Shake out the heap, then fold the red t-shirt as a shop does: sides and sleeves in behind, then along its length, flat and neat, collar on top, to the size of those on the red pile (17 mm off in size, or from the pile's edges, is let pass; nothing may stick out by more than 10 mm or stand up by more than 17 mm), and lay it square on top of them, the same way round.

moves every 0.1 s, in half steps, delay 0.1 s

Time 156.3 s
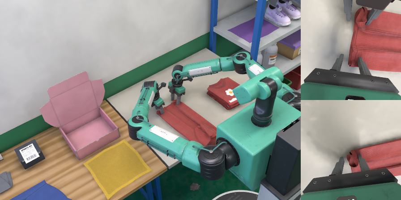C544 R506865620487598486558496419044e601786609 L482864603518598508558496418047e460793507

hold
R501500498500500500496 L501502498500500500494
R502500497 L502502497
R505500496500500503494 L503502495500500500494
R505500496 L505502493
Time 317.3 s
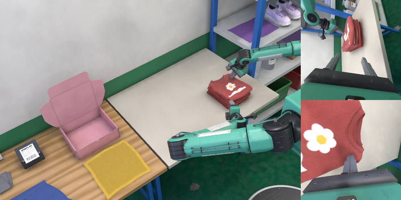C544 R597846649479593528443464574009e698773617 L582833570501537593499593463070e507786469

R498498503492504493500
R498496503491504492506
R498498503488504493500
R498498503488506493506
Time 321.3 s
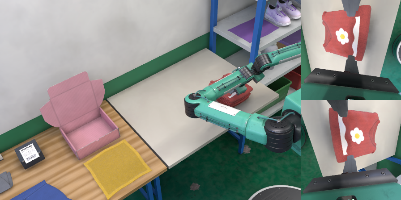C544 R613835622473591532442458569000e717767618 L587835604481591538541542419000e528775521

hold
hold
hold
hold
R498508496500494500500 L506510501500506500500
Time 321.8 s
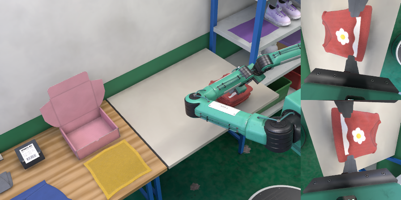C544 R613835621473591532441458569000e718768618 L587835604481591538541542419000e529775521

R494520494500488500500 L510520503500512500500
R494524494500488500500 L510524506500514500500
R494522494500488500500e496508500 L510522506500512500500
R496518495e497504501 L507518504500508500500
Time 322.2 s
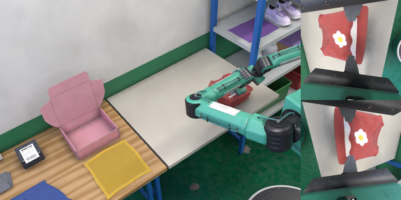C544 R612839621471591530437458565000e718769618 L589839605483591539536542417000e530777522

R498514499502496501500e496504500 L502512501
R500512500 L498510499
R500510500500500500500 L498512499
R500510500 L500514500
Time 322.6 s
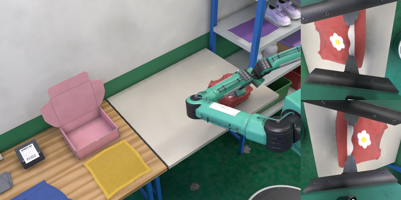C544 R612842621469591529434457562000e718770618 L589842606485591539533542415000e530779522

R497510501 L500512500
R498512499 L500510500
R498512499 L498510499
hold
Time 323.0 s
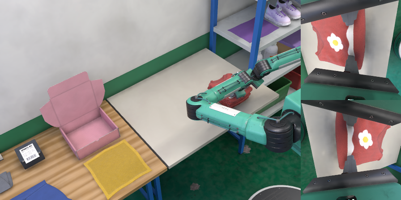C544 R611845621470591529434458563000e717772618 L589845606485591539533542415000e531780522

R501500498
hold
hold
R501492498 L498492499
R501484498 L498484499
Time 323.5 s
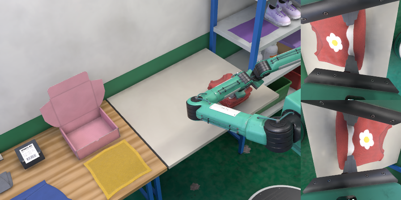C544 R612846621470591529434458563000e717772618 L589846606485591539533542415000e531781522

R499480497 L501480498
R499480497 L501480498
R501480498 L501480498
R501480498 L501482498
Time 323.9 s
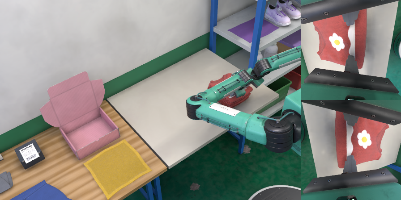C544 R611843621469591529434458562000e718771618 L589843607485591539533542415000e530779522

hold
L499494497
hold
R499498497 L501498498
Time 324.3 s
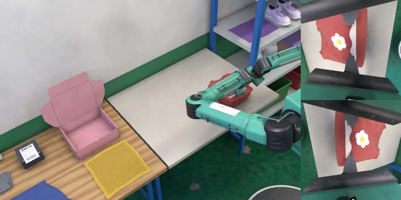C544 R612841621470591529434458563000e718769618 L589840607485591539533542415000e530778522

hold
hold
hold
R499498497
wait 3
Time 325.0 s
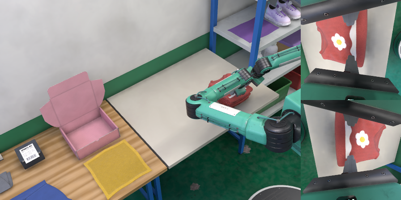C544 R611841621470591529434458563000e718769618 L589841607485591539533542415000e530778522

R507486492504502505500 L500488488508500502500e493490496
R515476486510502511500 L501476478513502505500e485490486
R520472482512502512500 L502470473516502505500e484492484
R520474482512502512512 L502474473516502505512
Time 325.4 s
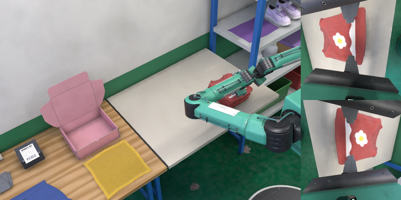C544 R613837620465588534437452561000e721769618 L590837604483588545531548418000e528777520

R522480483514502513500 L498482468519508507500
R527488481517502515515 L493488461521512508512
R529490478518504517500 L491490455524514507500
R530490476518504517512 L492488454524514507512
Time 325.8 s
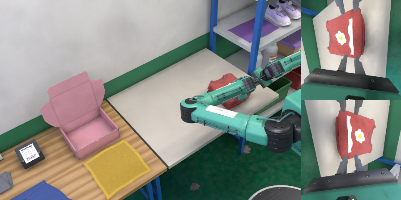C544 R619834616457579544444439556023e728771617 L589834597483579559523561424023e523776514

R529488478518502517500 L493488457524514507500
R529490478518502517509e533518487 L493490457524514507509
R528494479518502517500 L491496455523512504500
R527500478518500517509 L488500453523510504508
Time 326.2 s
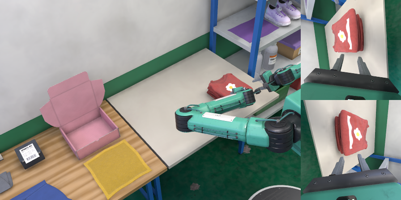C544 R625832612449567554454425548044e737775614 L587832588486566573513575435044e516778502

R528504477517500515500 L489504452523508504500
R529502478517500515508 L489502452524508502509
R529502478516500516500 L488502453522508501500
R529502478516500516509 L488502453521510503509
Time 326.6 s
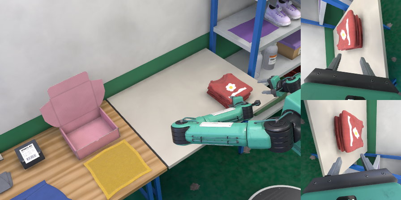C544 R631832607442553562464415538061e745781610 L584832577490552585507585448061e511784488

R529502478519500516500 L489502452523510504500e486514429
R527502478517500515500e524522484 L490502454523508504500
R517500487510500511500 L496502472513506501500
L499500490504502500500
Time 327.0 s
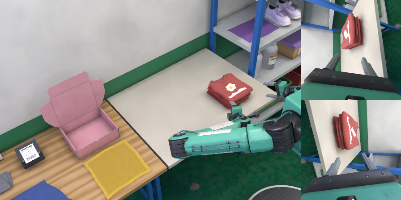C544 R637833603437538567473408528070e751787606 L582833568494538592502592462070e508787472

hold
hold
hold
hold
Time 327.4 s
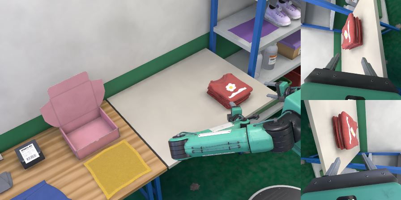C544 R637833603436537567474407527070e752787605 L582833568495538593502593463070e508788470

hold
hold
L501498498
hold
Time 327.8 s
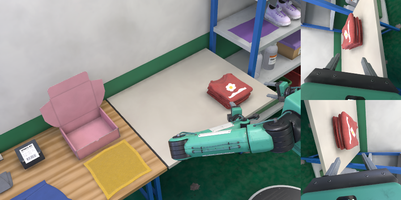C544 R637833603436537567474407527070e752787605 L582833568495538593502593463070e508788470

hold
hold
hold
hold
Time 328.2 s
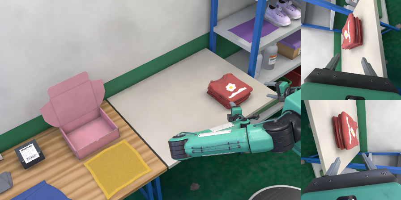C544 R637833603436537567474407527070e752787605 L582833568495538593502593463070e508788470

done
